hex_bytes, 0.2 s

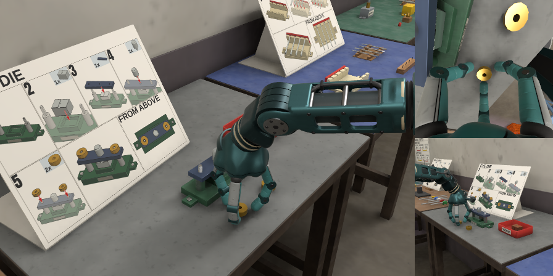R 60 532 631, 0 100 0, 70 0 -72, 46, tips 0 -31 152, 27 16 153, -27 16 152. Base. Camera 549, 0 52 86, 100 0 0

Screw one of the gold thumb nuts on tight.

800800800800800800CD380088180D7807B27FF8737BD80D800800800
